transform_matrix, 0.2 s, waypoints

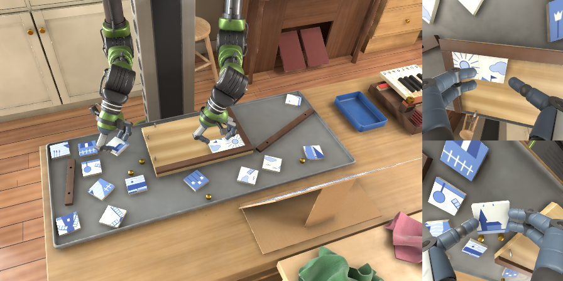R 440 -317 815, 0 1 -100, -63 77 1, 45, tips 0 -30 129, 12 32 131, -12 32 131. L 527 2 825, 0 16 -99, -1 -99 -16, 50, tips 0 34 132, 12 -33 132, -12 -33 133. Base. Camera 1275 -333 1704, -63 26 -73, 35 94 4
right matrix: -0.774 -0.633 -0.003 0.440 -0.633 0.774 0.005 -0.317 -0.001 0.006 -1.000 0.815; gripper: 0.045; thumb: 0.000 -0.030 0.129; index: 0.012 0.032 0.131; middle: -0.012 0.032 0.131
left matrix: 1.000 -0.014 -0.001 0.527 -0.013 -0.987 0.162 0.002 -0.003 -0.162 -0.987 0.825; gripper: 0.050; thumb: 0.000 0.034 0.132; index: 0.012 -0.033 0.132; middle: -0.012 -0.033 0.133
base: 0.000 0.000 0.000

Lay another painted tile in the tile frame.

right matrix: -0.774 -0.633 -0.006 0.440 -0.633 0.774 0.005 -0.318 0.001 0.008 -1.000 0.829; gripper: 0.030; thumb: 0.000 -0.019 0.124; index: 0.012 0.023 0.128; middle: -0.012 0.024 0.128
left matrix: 1.000 -0.013 -0.002 0.526 -0.013 -0.987 0.162 0.002 -0.004 -0.162 -0.987 0.825; middle: -0.012 -0.033 0.132
